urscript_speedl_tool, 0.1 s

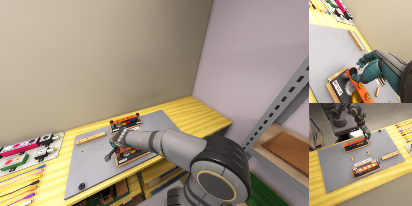R -207 514 332, -4 100 4, -70 -5 72, 30, tips 13 18 104, 20 60 106, 6 61 105. Base. Camera 625, 0 55 83, 100 0 0

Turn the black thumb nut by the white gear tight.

speedl(in_tool([0.002, -0.002, -0.004, 0.00, 0.00, -0.15]), a=5)
rq_move(161)
set_thumb([0.000, 0.000, 0.000])
set_index([0.000, 0.000, 0.000])
set_middle([0.000, 0.000, 0.000])
set_base([0.000, 0.000, 0.00])
